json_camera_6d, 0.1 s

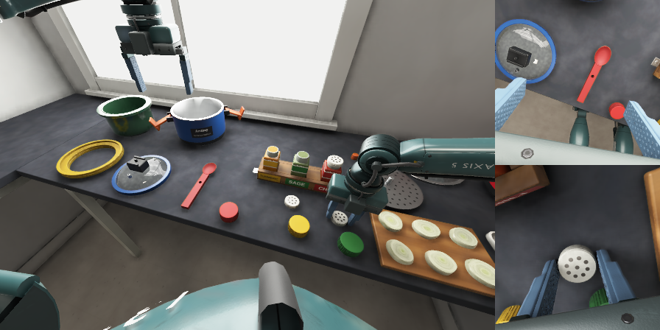R 244 135 483, 0 74 67, 92 27 -29, 43. L -199 -188 445, 0 74 68, 99 8 -8, 110. Base. Camera 440, 0 -74 -67
{"right": {"position": [0.244, 0.135, 0.483], "rotation": [0.394, -0.615, 0.683, 0.919, 0.268, -0.289], "gripper": 0.043}, "left": {"position": [-0.199, -0.188, 0.445], "rotation": [0.119, -0.672, 0.731, 0.993, 0.084, -0.084], "gripper": 0.110}, "base": [0.000, 0.000, 0.000]}

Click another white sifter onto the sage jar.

{"right": {"position": [0.244, 0.135, 0.483], "rotation": [0.395, -0.616, 0.682, 0.919, 0.268, -0.289], "gripper": 0.030}, "left": {"position": [-0.199, -0.188, 0.445], "rotation": [0.119, -0.672, 0.731, 0.993, 0.084, -0.085], "gripper": 0.110}, "base": [0.000, 0.000, 0.000]}
